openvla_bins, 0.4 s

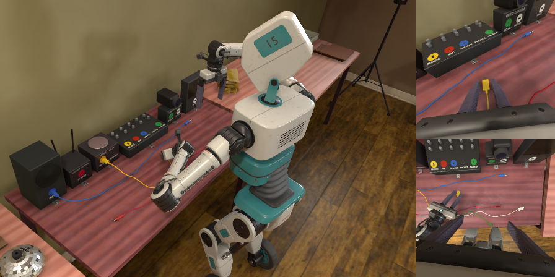R 8 -177 1660, -11 78 61, 72 -36 59, 128. L -203 82 1747, -42 14 90, 87 -22 44, 35. Base. Camera 1180, 11 -78 -61

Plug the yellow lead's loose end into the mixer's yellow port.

128 128 128 128 128 128 255 128 129 128 128 128 128 0 128 128 128
